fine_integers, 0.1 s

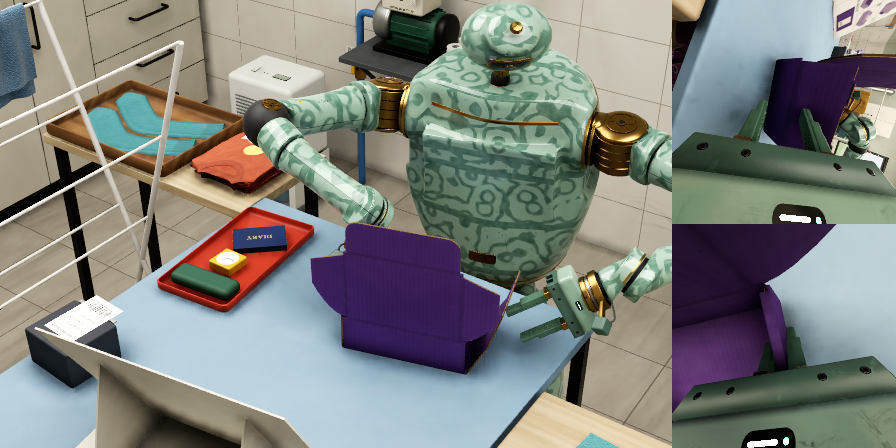R 562 -124 20, 39 1 -92, 5 -100 1, 9. L 518 171 75, 31 -81 -49, 2 -51 86, 45. Base. Camera 1926 470 1186, -77 -35 -54, -40 92 -2
56215,-12387,1965,-30757,-747,-6187,934,51773,17066,7455,20896,2122,3151,4534,0,0,0

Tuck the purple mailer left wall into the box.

56317,-12418,1617,-30717,-682,-6441,762,51972,13939,8499,20883,2117,3157,4545,3,-6,-3
